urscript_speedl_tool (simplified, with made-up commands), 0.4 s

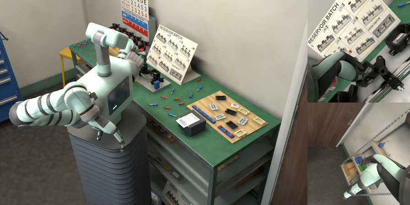R -180 780 810, 0 100 0, 88 0 -48, 81, tips 13 -10 103, 18 89 104, 3 90 105. L -129 1182 2023, 1 100 -1, -81 0 -59, 5, tips 13 -30 105, 20 -48 105, 5 -47 105. Base. Camera 1284, -3 60 80, 100 4 0

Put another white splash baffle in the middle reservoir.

right: speedl(in_tool([0.000, 0.000, 0.000, 0.00, 0.00, 0.00]), a=5)
right: rq_move(0)
right: set_thumb([0.000, 0.000, 0.000])
right: set_index([0.000, 0.000, 0.000])
right: set_middle([0.000, 0.000, 0.000])
left: speedl(in_tool([0.000, 0.000, -0.014, 0.00, 0.00, 0.00]), a=5)
left: rq_move(231)
left: set_thumb([0.000, 0.000, 0.000])
left: set_index([0.000, 0.000, 0.000])
left: set_middle([-0.001, -0.006, 0.004])
set_base([0.000, 0.000, 0.000])
